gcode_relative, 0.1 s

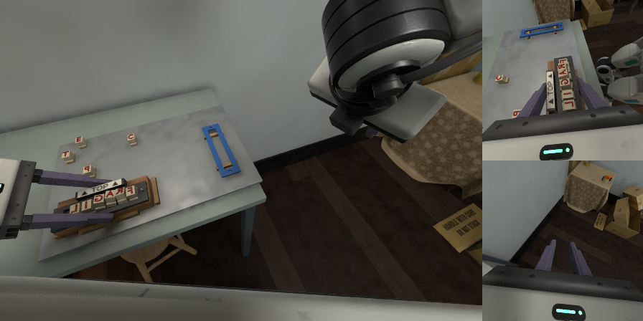R 421 -200 195, 48 -47 -74, -70 -72 0, 35. L 313 314 43, 31 -64 -70, -91 -42 -2, 75. Base. Camera 144 3 442, 59 3 -80, 5 -100 0

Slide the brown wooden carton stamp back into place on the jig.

T2 G91 G1 X-3.3 Y0.8 Z0.4 A0.0 B0.0 C0.0 S65.5
